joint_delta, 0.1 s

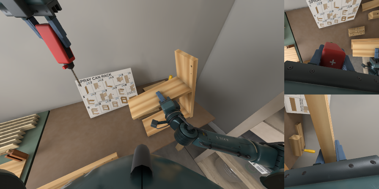R joints 35 46 -71 133 -37 -61 -32, 464 -86 313, 95 30 -1, -11 38 92, 19. L joints 143 49 -108 94 -65 99 -136, 445 263 559, 26 0 -97, 1 -100 0, 42. Torso joints 482. Base. Head 0 42. Camera 114 0 637, 74 0 -67, 0 -100 0

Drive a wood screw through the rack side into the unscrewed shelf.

R471510544507514523601481 L502502501502500501501490 B500500500
